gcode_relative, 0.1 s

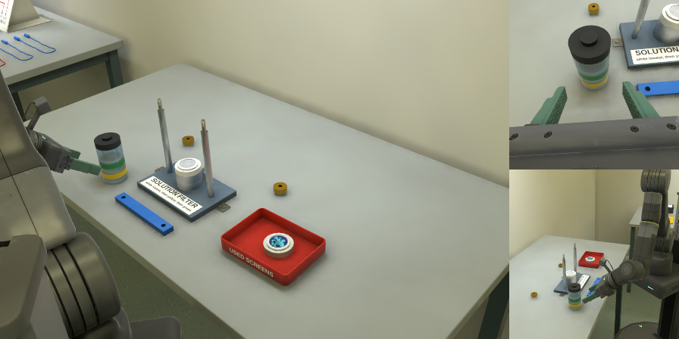R 563 57 73, 46 -61 -64, -80 -60 0, 77. Camera -444 -193 668, 83 -10 -55, -14 -99 -4

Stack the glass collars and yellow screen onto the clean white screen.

G91 G1 X6.8 Y-9.5 Z-10.1
